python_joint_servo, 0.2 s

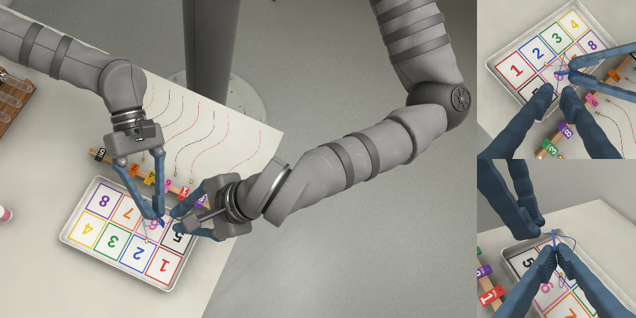R joints 77 25 -112 112 11 -65 -92, 571 67 898, 76 50 -41, 65 -63 43, 0. L joints 58 45 -62 100 -119 78 -33, 571 122 911, 18 -54 -82, -85 -51 14, 10. Camera 691 195 1669, -33 -1 -94, -29 95 9
right.servo_j([1.338, 0.431, -1.953, 1.953, 0.197, -1.135, -1.607])
right.gripper.move(0.000)
left.servo_j([1.012, 0.793, -1.075, 1.753, -2.072, 1.365, -0.575])
left.gripper.move(0.010)

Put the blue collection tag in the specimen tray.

right.servo_j([1.338, 0.431, -1.953, 1.953, 0.195, -1.134, -1.608])
left.servo_j([1.100, 0.713, -1.130, 1.594, -1.994, 1.512, -0.688])
